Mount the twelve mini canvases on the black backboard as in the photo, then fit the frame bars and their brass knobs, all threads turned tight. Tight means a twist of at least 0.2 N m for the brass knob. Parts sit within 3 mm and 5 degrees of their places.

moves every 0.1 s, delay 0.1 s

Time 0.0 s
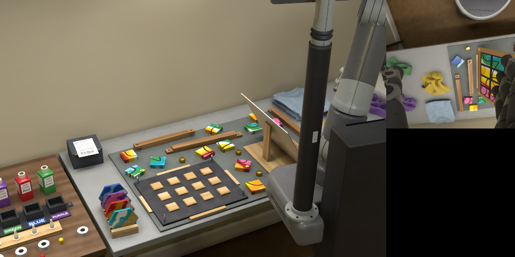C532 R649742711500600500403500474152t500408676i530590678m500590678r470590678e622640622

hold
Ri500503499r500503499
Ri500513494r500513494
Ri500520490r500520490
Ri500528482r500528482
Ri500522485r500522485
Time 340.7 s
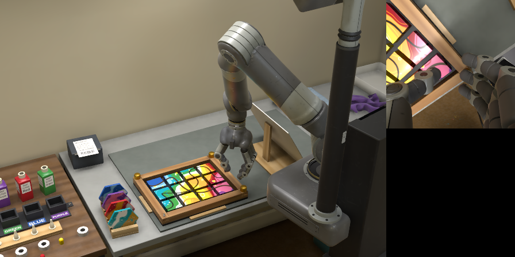C532 R536810689500600500597500477031t500472676i530526678m500526678r470526678e532664626

R491499525500458500500
R491500525500459500500
R491500524500459501500
R491499524500458501500
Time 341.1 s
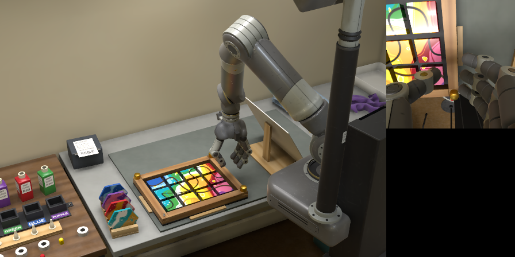C532 R532810701500600499591500541031t500472676i530526678m500526678r470526678e536664637

R491499525501458501500e508503521
R491500525501459501500
R491501524500459500500
R491500525500458500500
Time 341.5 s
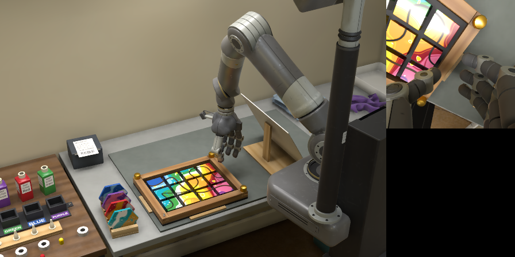C532 R528810712500600500548500588031t500472676i530526678m500526678r470526678e540665647

R491500525500458501500
R491501525500461501500
R491502527501464501500
R490504529501471500500
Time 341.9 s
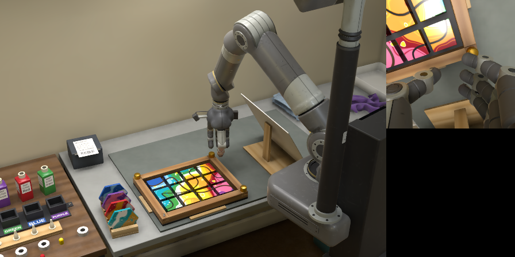C532 R524810723500600499487501599031t500472676i530526678m500526678r470526678e544668658

R490507527500479500500
R493513517500489501500
R497515507500496501500
R500509501
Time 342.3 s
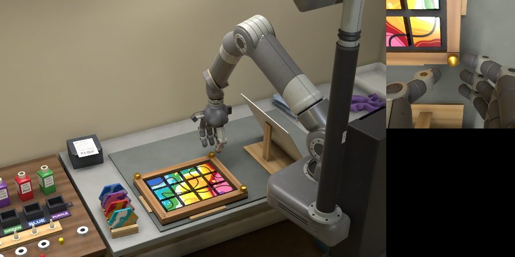C532 R520814732500600499461501592031t500472676i530526678m500526678r470526678e545675667

hold
R500500499501501500500
R500500500
hold
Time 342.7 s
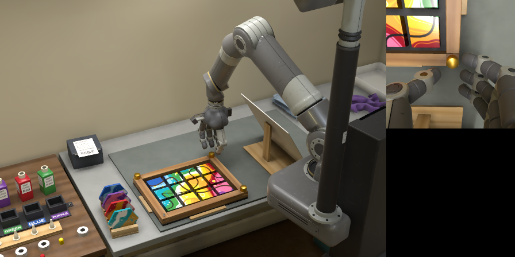C532 R520816733500600500460500592031t500472676i530526678m500526678r470526678e545677668

hold
R500504500
R500508501
R500510501
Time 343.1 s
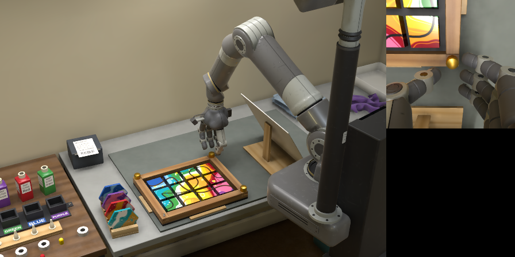C532 R520817733500600500460500592031t500472676i530526678m500526678r470526678e545677668

R500511501
R500508500
R500505500
hold
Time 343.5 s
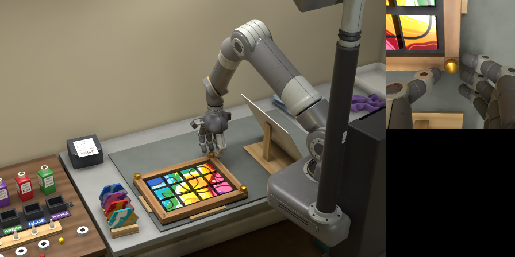C532 R520821733500600500460500592031t500472676i530526678m500526678r470526678e544680670

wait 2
Rt500504500i500497500m500496500r500497500
R501501499t500505500i500496500m500495500r500496500
Rt500505500m500495500
R500501500t500505500i500496500m500495500r500496500
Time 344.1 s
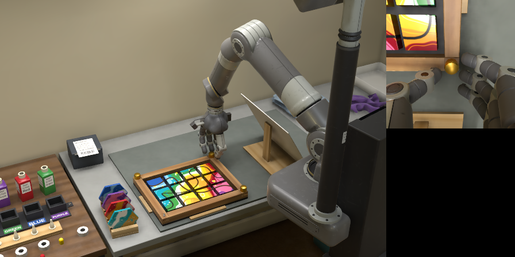C532 R520822733500600500460500592026t500474676i530524678m500523678r470524678e544680670

Rt500505500i500496500m500495500r500496500
Rt500505500i500496500m500495500r500496500
R500500500500501500500t500505500i500496500m500501500r500496500
R500500499t500505500i500496500r500496500
